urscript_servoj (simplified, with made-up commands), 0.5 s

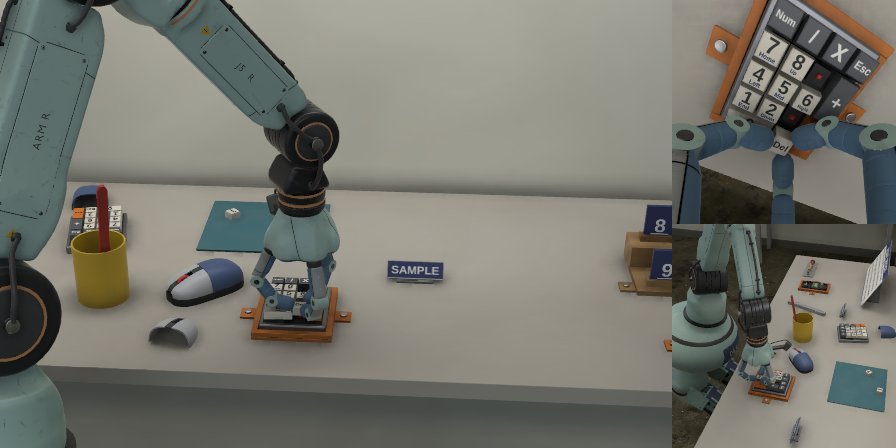R joints 47 12 121 14 40 31, 253 -288 834, 0 1 -100, 2 -100 -1, 17, tips 0 -18 132, 14 7 133, -14 7 132. Torso joints 145. Base. Camera -994 -470 1592, 89 10 -45, 11 -99 0
servoj([0.8288, 0.2059, 2.1168, 0.2383, 0.6997, 0.5450])
rq_move(225)
set_thumb([0.000, -0.018, 0.132])
set_index([0.014, 0.007, 0.133])
set_middle([-0.014, 0.007, 0.132])
set_torso([0.145])
set_base([0.000, 0.000, 0.0000])

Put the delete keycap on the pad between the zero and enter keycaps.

rq_move(215)
set_thumb([0.000, -0.021, 0.132])
set_index([0.016, 0.008, 0.133])
set_middle([-0.017, 0.009, 0.133])
set_base([0.000, 0.000, -0.0001])
